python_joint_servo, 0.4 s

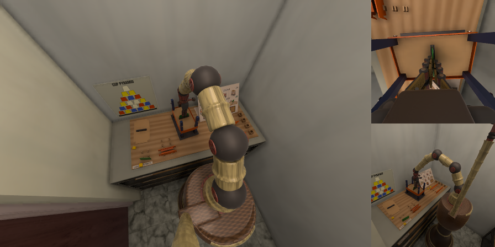R joints -1 33 31 77 0 39 -93, 666 17 178, -1 0 -100, 100 7 0, 2. Torso joints 397. Base. Camera 46 173 1054, 51 -14 -85, -26 -96 0
arm.servo_j([-0.024, 0.576, 0.543, 1.347, 0.008, 0.676, -1.627])
arm.gripper.move(0.002)
torso.move(0.397)
base.move(0.000, 0.000, 0.000)

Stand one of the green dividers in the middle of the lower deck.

arm.servo_j([-0.024, 0.577, 0.545, 1.348, 0.007, 0.672, -1.626])
arm.gripper.move(0.020)
